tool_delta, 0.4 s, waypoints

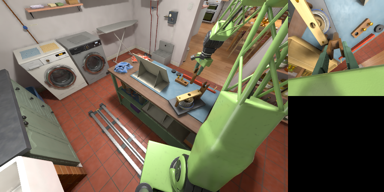R 414 472 621, 0 100 1, -23 -1 97, 35. Base. Camera 766, 0 78 63, 100 0 0

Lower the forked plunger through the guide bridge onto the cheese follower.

R551419497501500487491 B500500500
